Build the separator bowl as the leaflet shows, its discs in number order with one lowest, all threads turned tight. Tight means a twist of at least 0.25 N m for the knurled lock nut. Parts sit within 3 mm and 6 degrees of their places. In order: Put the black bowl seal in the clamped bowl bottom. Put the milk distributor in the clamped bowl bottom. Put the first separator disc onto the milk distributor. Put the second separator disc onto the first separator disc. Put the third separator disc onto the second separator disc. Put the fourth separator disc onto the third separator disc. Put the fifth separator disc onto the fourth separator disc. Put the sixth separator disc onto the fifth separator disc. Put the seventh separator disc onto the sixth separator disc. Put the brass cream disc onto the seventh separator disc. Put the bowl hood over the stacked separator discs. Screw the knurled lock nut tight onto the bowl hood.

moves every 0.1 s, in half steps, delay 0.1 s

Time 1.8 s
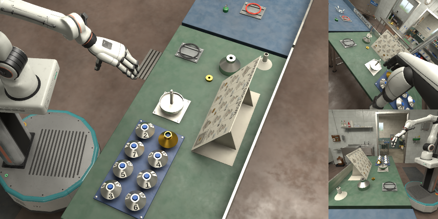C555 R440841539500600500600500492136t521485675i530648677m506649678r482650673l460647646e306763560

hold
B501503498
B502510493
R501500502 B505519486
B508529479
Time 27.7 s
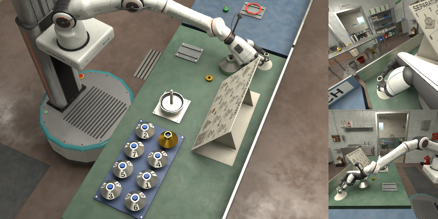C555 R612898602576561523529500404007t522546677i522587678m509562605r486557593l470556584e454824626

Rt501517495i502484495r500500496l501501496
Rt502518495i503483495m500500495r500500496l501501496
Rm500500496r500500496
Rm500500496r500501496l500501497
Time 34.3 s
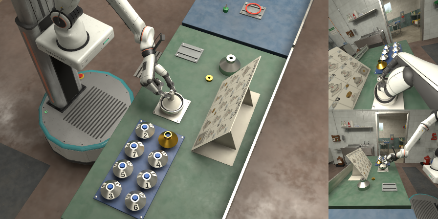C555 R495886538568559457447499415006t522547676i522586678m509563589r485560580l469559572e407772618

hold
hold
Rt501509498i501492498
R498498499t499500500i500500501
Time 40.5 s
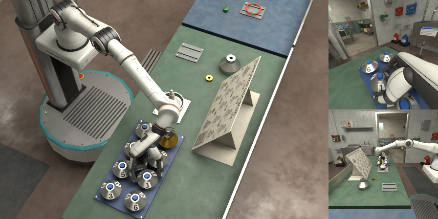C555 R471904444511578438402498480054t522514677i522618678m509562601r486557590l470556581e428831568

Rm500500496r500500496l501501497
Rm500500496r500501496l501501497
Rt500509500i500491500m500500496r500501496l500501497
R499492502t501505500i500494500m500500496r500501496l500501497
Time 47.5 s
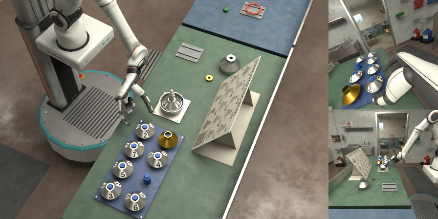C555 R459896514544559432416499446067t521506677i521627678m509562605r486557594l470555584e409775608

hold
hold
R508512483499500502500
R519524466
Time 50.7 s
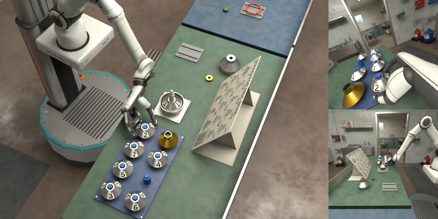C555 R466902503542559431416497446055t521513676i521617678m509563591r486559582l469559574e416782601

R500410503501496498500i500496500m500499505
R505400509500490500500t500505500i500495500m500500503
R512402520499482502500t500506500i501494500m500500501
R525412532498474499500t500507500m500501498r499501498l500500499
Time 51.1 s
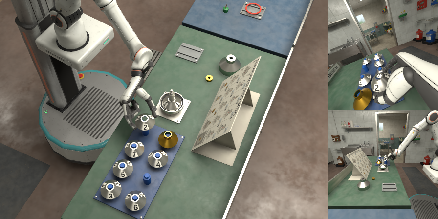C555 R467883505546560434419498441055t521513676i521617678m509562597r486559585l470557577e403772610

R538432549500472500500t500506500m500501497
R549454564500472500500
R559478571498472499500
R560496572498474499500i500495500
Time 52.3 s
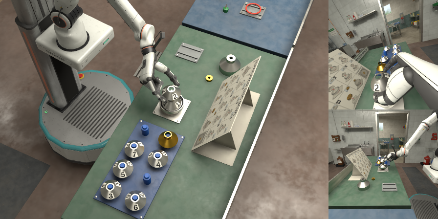C555 R495885537567559456446497416055t521513676i521617678m509563592r486560582l469559575e407772618

R497514500
hold
hold
hold
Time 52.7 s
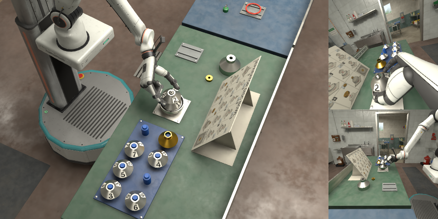C555 R495888538567559456447498415055t521513676i521617678m509563592r486560582l469559575e408772618

R498516499
R498532499499500502500
R498536499
R499526502
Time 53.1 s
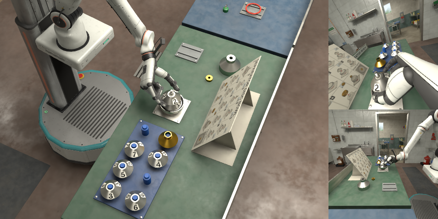C555 R495893537567560456447497415055t522513676i521617678m509563592r486560582l469559575e412775616

R497514500
hold
hold
hold
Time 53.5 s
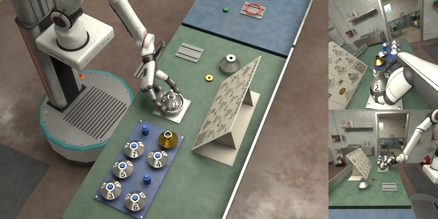C555 R495896537567560456447497415055t522513676i521617678m509563592r486560582l469559575e414776616

Rt500503500i501497500
R499496502t499500500i500499500l500500501
Rt500499500i500501500l500500501
R494492501t500498500i499502500l501500500
R478482508t501498500i500503500l501500500
R459472514t500497500i500503500
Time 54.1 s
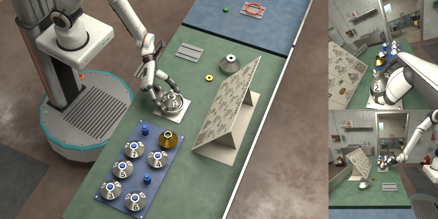C555 R494895538567560456447497415058t521512676i521619678m509563592r486560582l469559575e412774617

R438466498498502499500t500494500i500507500m500499506r500499503l500499502
R429464470500506500500m500499508l499500504
R430472443500510500500t500497500i500505500m500500509r500496506l501498506
R438480427500516500500m500499507r500496505l501499504
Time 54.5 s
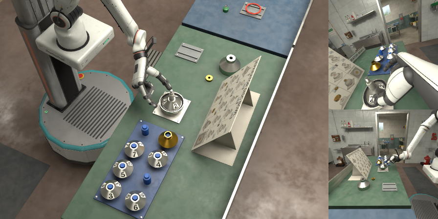C555 R481887534566559454444497417067t521506676i521626678m509562598r486559585l468558578e400769618

R445488414502522501500m500499505r500498505
R450490411502524501500l500500502
R452494412500526500500m500500502r500501502
R452494412500526500500r500501502
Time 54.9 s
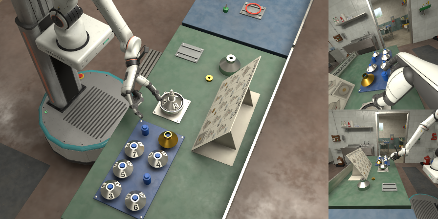C555 R469885516558560445433498426067t521505676i521627678m509561605r486556591l469557582e399770612

R451494409500526500500r500501502l501499501
R453492410500526500500r500501502l501499501
R455492412500526503500l501499501
R453494410500528503500l501499501
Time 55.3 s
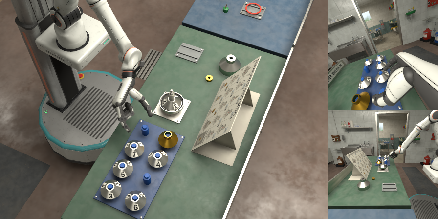C555 R458884496547561436420498439067t521505676i521627678m509562606r486557593l470556584e401773604

R453496410500528500500
R453498410500526500500
R451500409500526500500
R453504410500526500500
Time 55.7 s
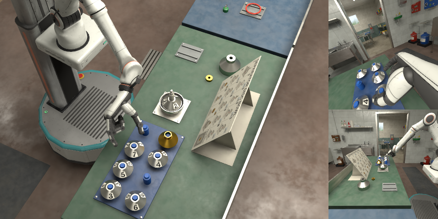C555 R447884475534562429410499456067t521505676i521627678m509562606r486557594l470555584e404779593

R455508412500524500500
R453512410500522500500
R453520413500518500500
R457526418500514500500
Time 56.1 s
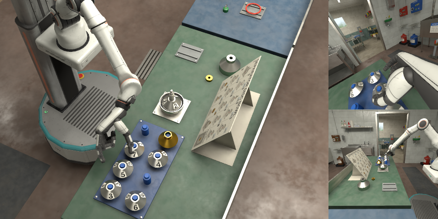C555 R437886455522563425404499472067t521505676i521627678m509562606r486557594l470555584e406788581

R467530439499508502500
R478528460499504502500
R489516481
hold
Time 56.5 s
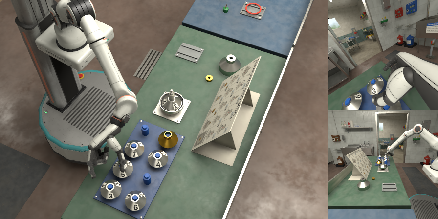C555 R430893443517563424403499477067t521506676i521627678m509562606r486557594l470555584e406796573

hold
hold
hold
hold
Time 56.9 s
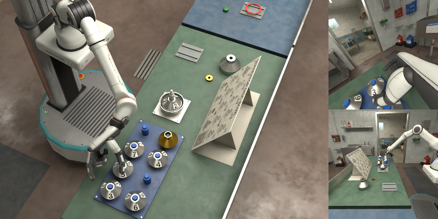C555 R430893443517563424403498477067t521506676i521627678m509562606r486557594l470555584e406796573

R500498503
R502498504
hold
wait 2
R503510482
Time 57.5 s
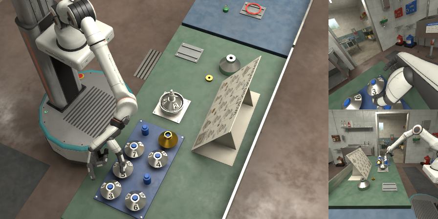C555 R431893443517563424403498477067t521506676i521627678m509562606r486557594l470555584e407796574

R508524461
R510538452
R509540459
R506534476
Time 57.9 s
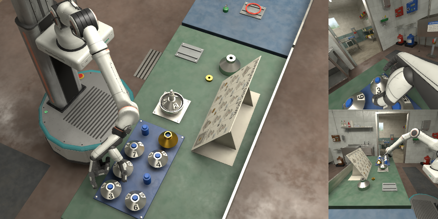C555 R433901434517563424403499477067t521506676i521627678m509562606r486557594l470555584e409806567

R502526491
R498512499
hold
R499498502
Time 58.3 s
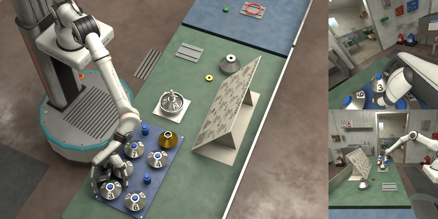C555 R433905432517563424403499477067t521506676i521627678m509562606r486557594l470555584e410809565

hold
Rt500504500i500499500
Rt500506500i500494500
R500498503499500502500i501491500
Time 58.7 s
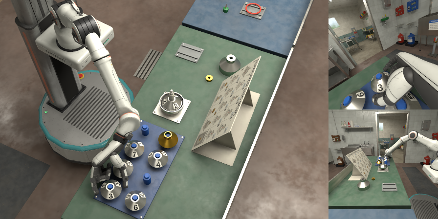C555 R433905432517563424403499477063t521509676i521625678m509562606r486557594l470555584e410810565

Rt500505500i501497500
Rt500505500i500497500
Rt500503500m500500499
Rt500505500i500494500m500500497r500500497l500501498
Rt500509500i501490500m500499495r500500496l501500496
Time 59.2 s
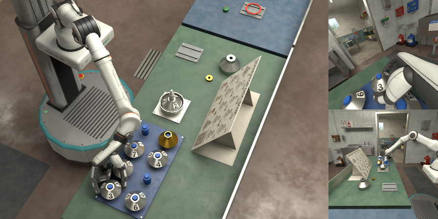C555 R433905432517563424403498477055t521514676i521619678m509562604r486557593l470556584e410810565

Rm500500495r500500496l501501496
Rt501510500i501490499m500500495r500500496l501501496
Rm500500495r500500496l501501496
Rt500511499m500500496r500501496
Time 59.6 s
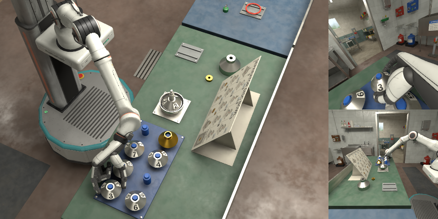C555 R433905432517563424403498477054t521514677i522618678m509561598r486557587l470557579e410810565

Rt500510500m500500496r500501496l500501497
Rt500508500i500492500m500500496r500501496l500501497
Rt501506500i500493500m500500496r499501496l500501497
R499492502t501506500i500495500m500501497l500501498
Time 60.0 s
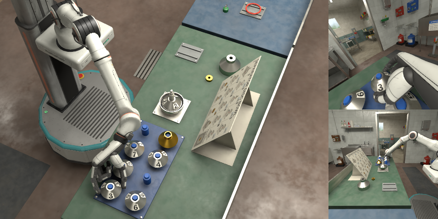C555 R433905432517563424403498477054t521514677i521618678m509561592r486558583l470558575e410810565

R499468502t501507500i501494500m500502498r499502498
R500438503t500508500i500493500
R502410507500498500500t500509500i500491500m500501499r500502499l500500499
R504398511500496500500m500501499r500502498
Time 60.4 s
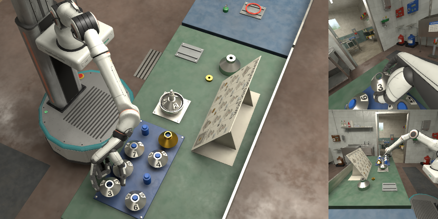C555 R434893433517563424403498476055t521515677i521618678m509563590r486560581l469559573e408803568

R510392523500494500500t501510499i501489499
R519402538502490501500l500501499
R531422557500484500500
R541448577500480500500t501509500i501492500
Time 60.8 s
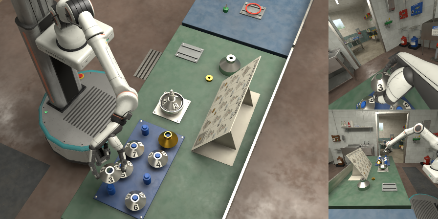C555 R438873440523563426405498468055t521514676i521618678m509564589r486561579l468560572e404789579

R548474588500478500500t500507500i500494500
R553492592500478500500t500505500i500496500m500499502r500499502l501499502
R552502593500478500500t500504500m500499504r500499503l501498503
R552502593500478500500m500499504r500499504l501498504
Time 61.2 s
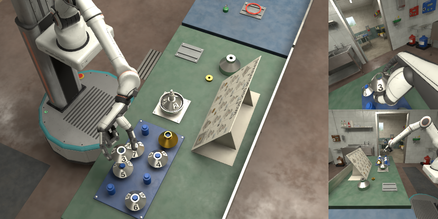C555 R450870460535562430412497453055t521514677i521618678m509563591r486560581l469559574e401778592

R552500593503478500500t500506500i501494500m500499503
R552500593503476500500t500507500i501493500m500500501r500500501l501500501
R552500593500476500500t500508500m500500498r500500499l501501499
R552502593500478500500m500501497r500501497l501501498
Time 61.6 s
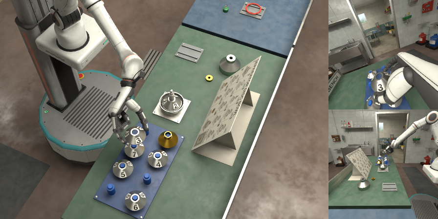C555 R462869481546563437421497439055t521514677i521618678m509563594r486560583l469558576e398772603

R552502593503478500500i500492500l500501498
R553500592503476500500m500501498
R553500592501476498500
R553500592501476498500
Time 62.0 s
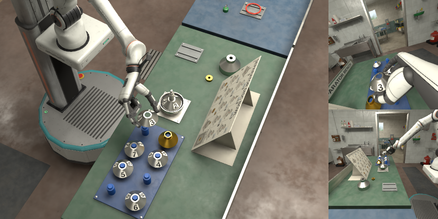C555 R473870501555563445431497427055t521515677i521618678m509564590r486561581l469559574e395769612

R553500594500476500500
R553500592500478500500
R555500593501482498500
R554502590503486500500
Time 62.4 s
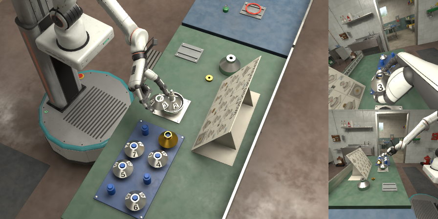C555 R486869522563563454443497418055t521514677i521618678m509564590r486561581l469559574e393767619

R551512585503490500500
R543524572
R529552548
R513576523
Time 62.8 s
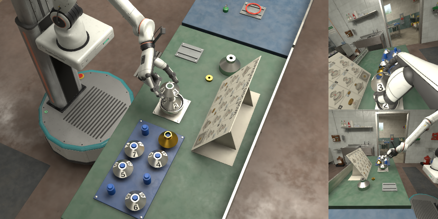C555 R495875537564563457446497416055t521514677i521618678m509564590r486561581l469559574e399768621

R504576505
R499554502
R497526500
R497508500
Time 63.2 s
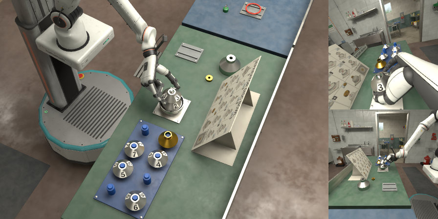C555 R495888538565563457447498415055t521514677i521618678m509564590r486561581l469559574e407772618

hold
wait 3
R497498500
R496498499
hold
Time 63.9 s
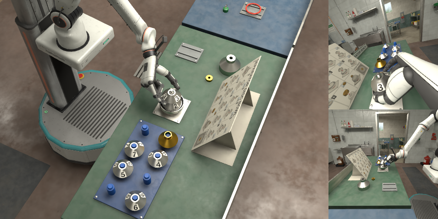C555 R495888538565563457447498415055t521514677i521618678m509564590r486561581l469559574e407772618

hold
hold
R498516499
R498534499500500497500
R498538499
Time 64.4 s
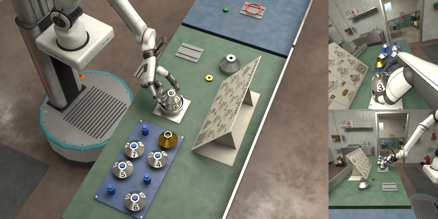C555 R495892538565562457447498415055t521514677i521618678m509564590r486561581l469559574e410773617

R497528500
R497514500
hold
hold
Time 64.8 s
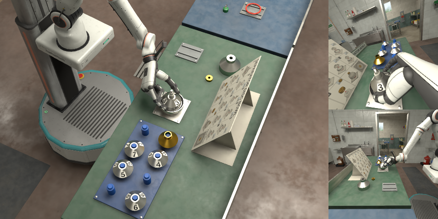C555 R495896538566562457447498415055t521514677i521618678m509564590r486561581l469559574e413775616

hold
R497496500t500504500i500496500
Rt499500500i500499500
R497496500t500499500i500501500
R497492500t500498500i500502500
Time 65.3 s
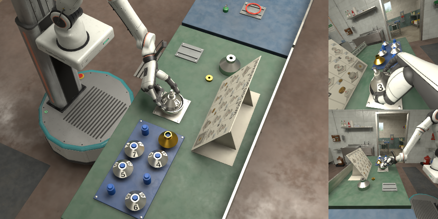C555 R495895538566562457447498415057t520513677i521619678m509564590r486561581l469559574e413775616

R492470504t500498500i500502500
R485446509t500497500i500503500
R479422511502506501500t500494500i500507500m500499506r500499502l500499502
R475408506503512502500t501494500m500498510r500500505l501496505
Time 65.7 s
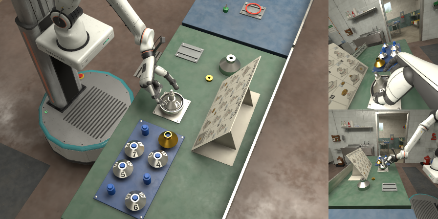C555 R492885539565562456445498416062t520510677i521623678m509564592r486560581l469559574e404770620

R476412479502520504500t501496500m500498511r500499506l501497505
R478430450504526505500i501501500m500499508r500499504l500499503
R483456434504526505500m500500505r499500503l501500502
R487476432503524502500r499500503l501500502
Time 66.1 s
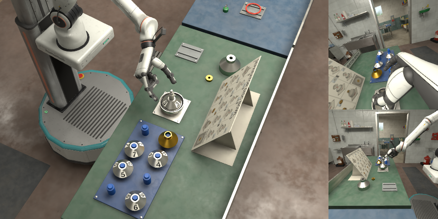C555 R487870530555566448432498427067t521506677i521627678m509561604r486559587l469556579e397768621

R491490443503520502500r500500503l501500502
R492494451502516504500m500500501r500500503l500500502
R490494434502522504500l500500503
R487498412503530502500r500499502
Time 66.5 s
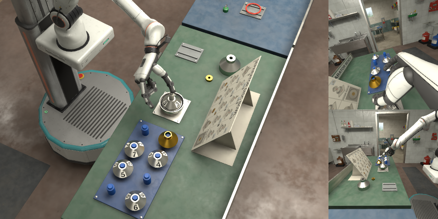C555 R485869517544569442422498438067t521506677i522627678m509562605r486559591l469556582e404771615

R488506402505532504500l501500502
R488514402505532504500r500499501
R486524403506534502500r500499501
R487538406506534502500r500499501
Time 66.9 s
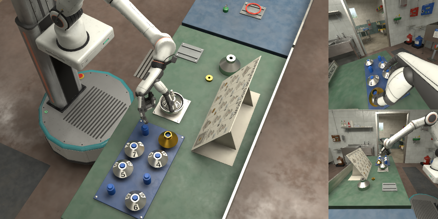C555 R482872495527573437408499460067t521506677i522627678m509562605r486558593l470555584e416782602

R489552416503528502500r500499501
R490562429502520501500
R491556450500512500500
R493542469
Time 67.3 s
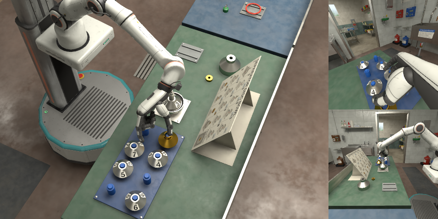C555 R479885479514576436403498476067t521506677i522627678m509562605r486557594l470555584e426798589

R496520489
R498504499498500499500
R500496503
hold
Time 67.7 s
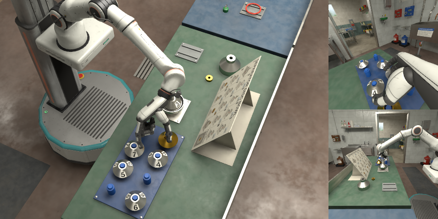C555 R479888477514575436403498476067t521506677i522627678m509562605r486557594l470555584e427800588

hold
hold
R499496502
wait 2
R499498502
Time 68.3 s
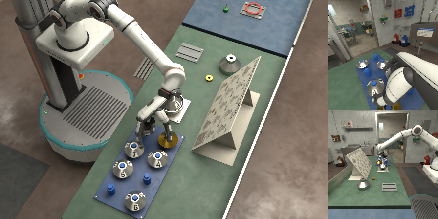C555 R479888477514575435403498476067t521506677i522627678m509562605r486557594l470555584e427800588

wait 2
R503508482
R507520465
R508534461
R507540465500498500500
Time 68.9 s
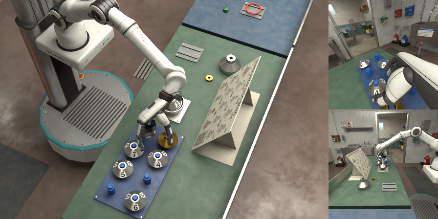C555 R480891472514575436403498477067t521506677i522627678m509562605r486557594l470555584e429806584

R504546478
R501546488
R501536496
R498526499
